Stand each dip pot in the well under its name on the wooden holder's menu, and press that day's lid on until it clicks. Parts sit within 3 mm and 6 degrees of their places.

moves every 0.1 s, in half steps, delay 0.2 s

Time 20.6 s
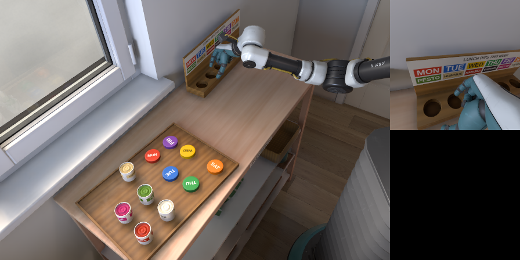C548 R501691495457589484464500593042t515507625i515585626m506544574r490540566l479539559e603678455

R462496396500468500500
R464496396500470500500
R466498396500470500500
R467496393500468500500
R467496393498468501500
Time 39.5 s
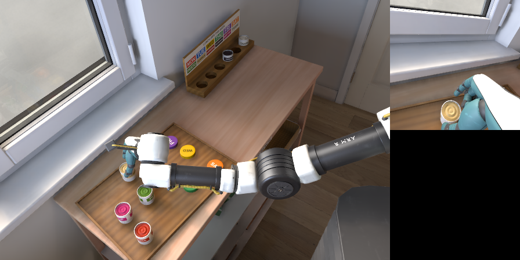C548 R430697396456589490477500597037t515512624i515583626m506543574r490540566l478540559e536663359

R502512499t500503500i500495500
R502502499t500503500i500495500
Rt500504500i500494500
Rt500504500i500494500
Rt500504500i500494500
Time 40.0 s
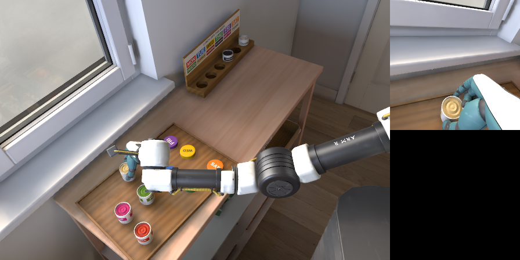C548 R430702396456589490477500597029t515516624i515576626m506543574r490540566l478540559e536663359

R502496496i500495499
Rt500508499i500491498m500500498r500500498l501500498
Rt501513498i501487497m500500497r500500497
R503486498m500500497l501500497
R504474499t501515497i502486497m500500497r500500497
R511456512m500500497r500500497l500500498
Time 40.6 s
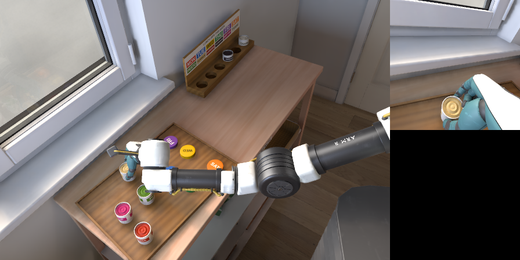C548 R430702396456589490477500597025t515518624i515572625m506543572r490540564l479540558e536663359

R522442526500502500500m500500497r500500497l500500498
R539440551500504500500m500500497r500500497l500500498
R552450569500504500500
R559466578500504500500m500500497r500501497l500501498
R561476582500504500500
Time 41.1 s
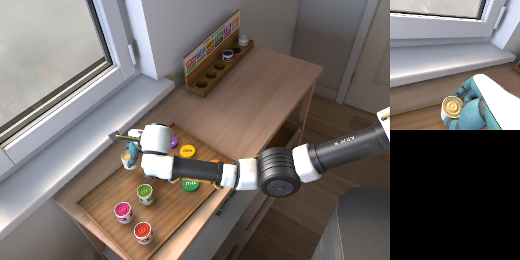C548 R434691402456589490479500598023t515520624i515572625m506543568r490540560l479540555e538666362

R564486585500506500500m500500497l500501498
R561492582500506500500t501512498m500501498r499501498l500501498
R561494582
R562494583502504499500
R564496585502506499500m500501499r500502499
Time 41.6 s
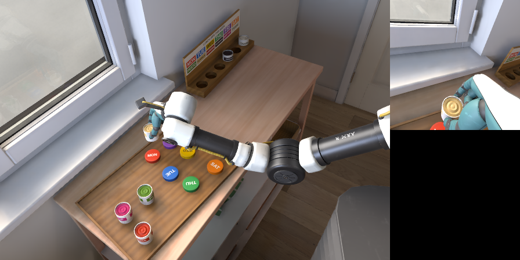C548 R450687425455589492483500599023t515520624i515572625m506544564r490541557l478541552e546674376

R564496585500506500500
R564494585500506500500
R562494583500506500500
R561494582500506500500
R561494584500506500500
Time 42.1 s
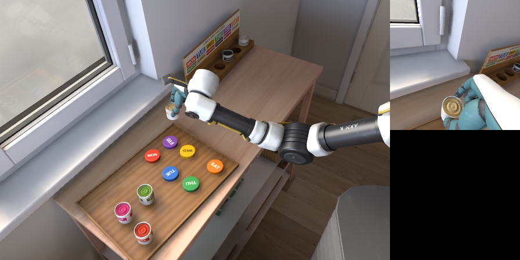C548 R467687448455589494488500599024t515520624i515571625m506545563r490543556l478542551e559677394

R564494585
R564496585502504499500
R562494583502506499500
R562494583500506500500
R562494583501506502500
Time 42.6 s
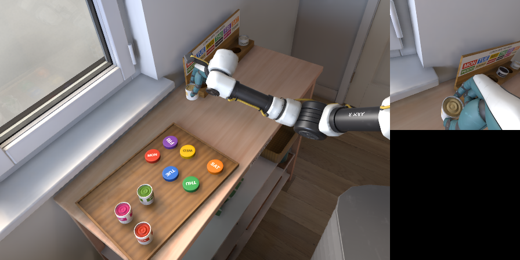C548 R483687472455589496492500600024t515520624i515571625m506545563r490543556l478542551e574674412

R564494585501506502500
R562494583500506500500
R561494582
R552494566500504500500
R540496548
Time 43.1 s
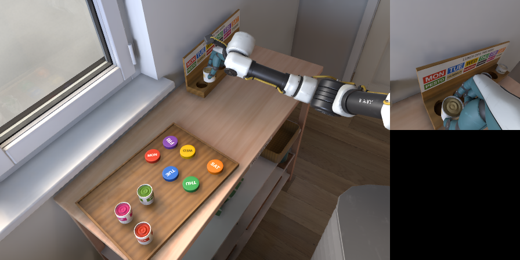C548 R500687495455589499497500600024t515520624i515571625m506545563r490543556l478542551e587665425

R522494524503502500500
R508494504
hold
hold
hold
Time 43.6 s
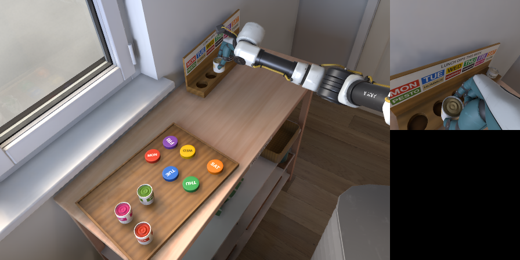C548 R508687507455589500499500600024t515520624i515571625m506545563r490543556l478542551e591660429

hold
hold
R502494496
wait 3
R485502511
R469510522498502501500
R461522521
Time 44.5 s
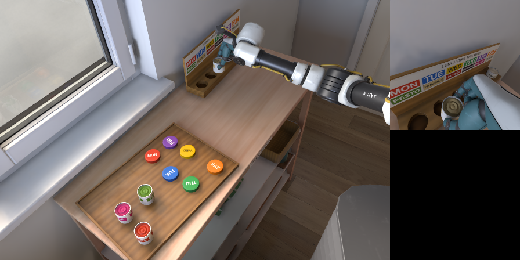C548 R508687507455589500499500600024t515520624i515571625m506545563r490543556l478542551e591660429

R467528516
R481528508502500499500
R496524501
R502524496
R505522496
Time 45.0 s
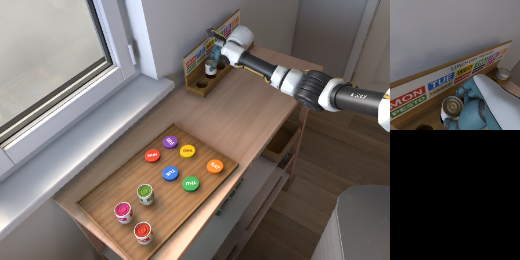C548 R500694512455589499500501600024t515520624i515571625m506545563r490543556l478542551e573658424

R502520496
R502516496
hold
R504496495
hold
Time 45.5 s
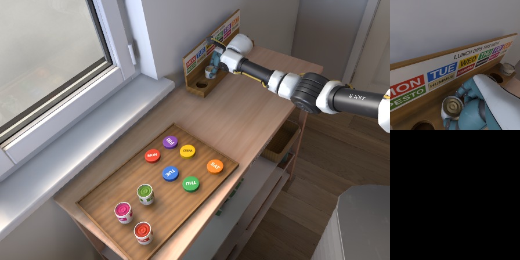C548 R499701512455589500500500600024t515520624i515571625m506545563r490543556l478542551e571659422

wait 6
Rt500506499i500493499
R504496495t500501500i500499500
Rt500498500i500502500
R502492496t500496500i500504500
R503486498t500490500i500511500m500499503r500499502l500499501
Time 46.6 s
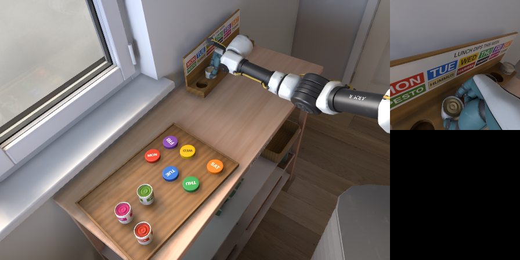C548 R500701512455589500500500600026t515518624i515573626m506545563r490543556l478542551e571659422

R505478496t500487500i500513500m500499506r500497503l501497503
R507462493t500492500i500509500r500498506l501498505
R507450485500498500500t500498500m500500506r500499504
R492458459500492500500m500500506r500500503
R473474428500484500500r500500502l500500502
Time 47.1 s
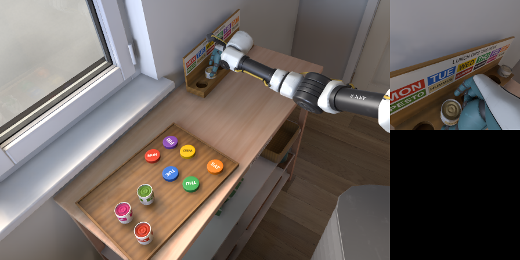C548 R500694511455589500500500600043t514507624i515586626m506544569r490541561l479539555e574659424

R462490409500480500500r500500502
R457492403498478501500m500500501r500500502l500500502
R457494403498476501500r500500502
R458494404500476500500r500500502l500500502
R458496404500478500500r500500502
